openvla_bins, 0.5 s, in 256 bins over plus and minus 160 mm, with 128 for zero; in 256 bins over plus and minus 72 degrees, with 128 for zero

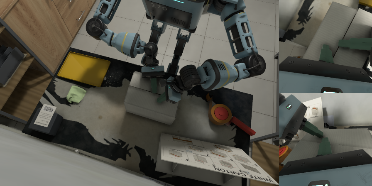R 74 -10 880, 7 99 -13, -100 7 -1, 0. L 99 34 862, -50 49 72, 3 -81 58, 0. Base. Camera 1727, -2 -40 -92

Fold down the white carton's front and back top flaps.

123 138 135 128 128 128 0 128 128 128 128 128 128 1 128 128 128
